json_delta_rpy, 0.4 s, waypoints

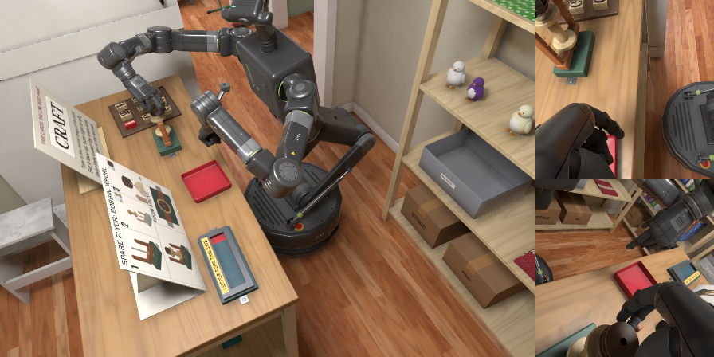R 498 -95 993, -1 0 -100, -43 90 0, 48, tips 15 15 124, 24 78 125, 7 78 126, -10 40 66, -22 39 60. L 340 165 948, -39 23 -89, -37 85 38, 52, tips 15 -1 125, 15 -92 126, 6 -44 74, -10 -41 66, -21 -39 59. Base. Camera 630 1116 1852, -27 -60 -75, -87 49 -8

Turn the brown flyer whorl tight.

{"right": {"rotation": {"roll": 0.0, "pitch": 0.1, "yaw": -13.8}, "grip": 0.25, "thumb": {"thumb_x": 0.1, "thumb_y": 7.4, "thumb_z": 0.0}, "index": {"index_x": 0.0, "index_y": -7.3, "index_z": 0.0}, "middle": {"middle_x": 0.0, "middle_y": -7.4, "middle_z": 0.0}, "ring": {"ring_x": 0.0, "ring_y": 0.8, "ring_z": 0.1}, "little": {"little_x": -0.1, "little_y": 0.2, "little_z": -0.5}}, "left": {"position": {"x": -0.2, "y": -0.1, "z": 0.4}, "rotation": {"roll": 0.1, "pitch": -0.3, "yaw": -0.1}, "grip": 0.55, "index": {"index_x": 0.1, "index_y": 0.2, "index_z": -0.1}, "middle": {"middle_x": 0.0, "middle_y": 0.5, "middle_z": -0.2}, "little": {"little_x": 0.3, "little_y": -0.1, "little_z": 0.1}}, "base": {"forward": -0.2, "left": -0.3, "turn_left": 0.0}}
